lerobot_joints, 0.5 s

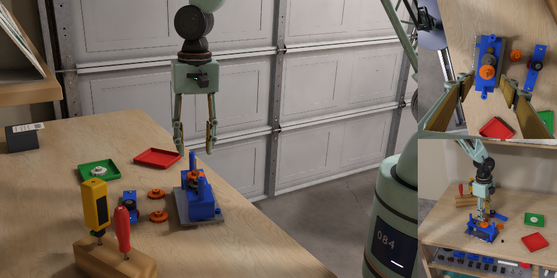R joints 42 26 122 1 31 -116, 495 -407 1044, 2 0 -100, 96 -29 1, 66. Torso joints 167. Camera 932 542 1482, -42 -83 -37, -89 45 0
{"j1.pos": 41.5, "j2.pos": 26.3, "j3.pos": 121.9, "j4.pos": 1.3, "j5.pos": 31.3, "j6.pos": -115.9, "grip.pos": 37, "t1.pos": 167.4}

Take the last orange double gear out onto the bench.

{"j1.pos": 41.3, "j2.pos": 28.8, "j3.pos": 122.5, "j4.pos": 0.2, "j5.pos": 28.6, "j6.pos": -114.8, "grip.pos": 37, "t1.pos": 167.4}
